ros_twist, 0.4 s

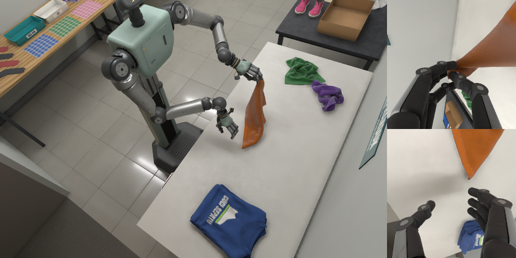R 552 -21 933, 25 -11 -96, 97 4 25, 66, tips 0 -43 145, 23 41 146, 0 41 147, -23 40 146. L 600 253 1166, 84 14 -52, -52 -5 -86, 1, tips 0 4 143, 23 1 142, 0 -15 149, -23 8 141. Base. Camera 977 -690 2266, -39 37 -84, 82 56 -14

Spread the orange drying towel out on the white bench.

right_twist: {linear: {x: 0.001, y: -0.003, z: 0.001}, angular: {x: 0.00, y: 0.00, z: 0.00}}
right_gripper: {position: 0.065}
right_thumb: {thumb_x: 0.000, thumb_y: 0.000, thumb_z: 0.000}
right_index: {index_x: 0.000, index_y: 0.000, index_z: 0.000}
right_middle: {middle_x: 0.000, middle_y: 0.000, middle_z: 0.000}
right_ring: {ring_x: 0.000, ring_y: 0.000, ring_z: 0.000}
left_twist: {linear: {x: 0.000, y: -0.003, z: -0.002}, angular: {x: 0.00, y: 0.00, z: 0.00}}
left_gripper: {position: 0.000}
left_thumb: {thumb_x: 0.000, thumb_y: 0.000, thumb_z: 0.000}
left_index: {index_x: 0.000, index_y: 0.000, index_z: 0.000}
left_middle: {middle_x: 0.000, middle_y: 0.000, middle_z: 0.000}
left_ring: {ring_x: 0.000, ring_y: 0.000, ring_z: 0.000}
cmd_vel: {linear: {x: 0.000, y: 0.000}, angular: {z: 0.000}}
